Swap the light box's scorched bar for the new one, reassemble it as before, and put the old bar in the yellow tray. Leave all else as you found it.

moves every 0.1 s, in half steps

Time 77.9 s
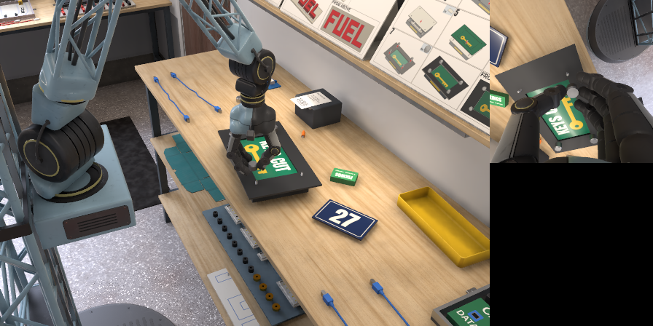C535 R497692525500600500401500517021t500479676i530516677m500523679r470517678e441535473

R470500583499550502500t500502499i500501501m500494498
R470500583502550501500r500502500
R470500583502552501500
R471500584500552500500t500504499r500500499
R471502584500550500500t500505499i500499500m500493498r500499500
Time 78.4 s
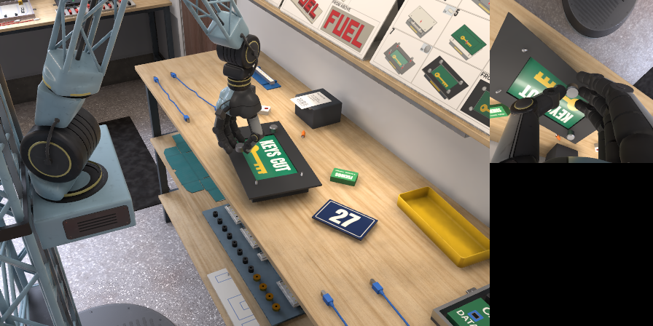C535 R489692547500600499421500561021t500478676i530517678m500523679r470518677e442535488

R470500583500552500500t500506498i500499499
R470500583502554501500r500499500
R470500586502554501500t500505498
R470502587500554500500t500504499m500494498
R469500589501554498500
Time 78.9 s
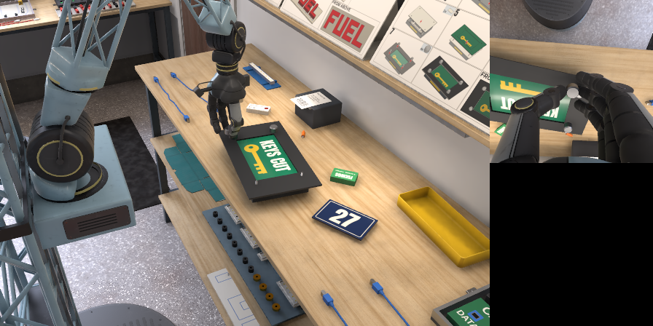C535 R480692570500600499461501592021t500479676i530516677m500523679r470517677e443536504

R466500590503554499500m500492498
R466500590502556501500
R468500591500558500500m500493498
R466502595500560500500
R465500596502560501500
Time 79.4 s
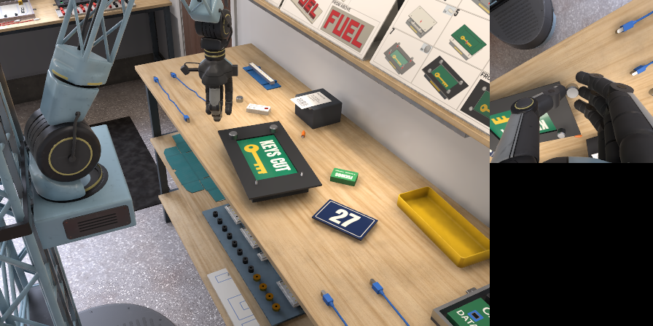C535 R471692596500600499514501599021t500479676i530516677m500523679r470517677e441540521

R464502598502562501500m500494498r500501500
R465504603500564500500
R468520587501560498500t500504499
R478544560501554498500
R489566532503550499500m500493498
